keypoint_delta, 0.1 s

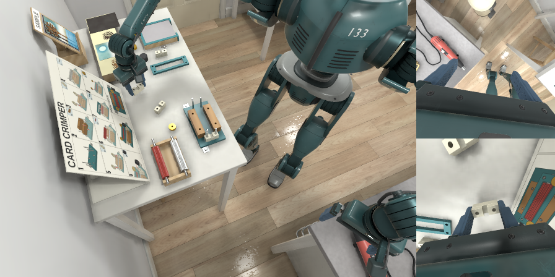R -267 788 623, 0 100 0, -69 0 -73, 50. L 334 630 74, 0 100 0, -79 0 61, 110. Base. Camera 832, 1 89 46, 100 -1 0

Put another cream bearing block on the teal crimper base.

R522461493496500491505500510 L500500500
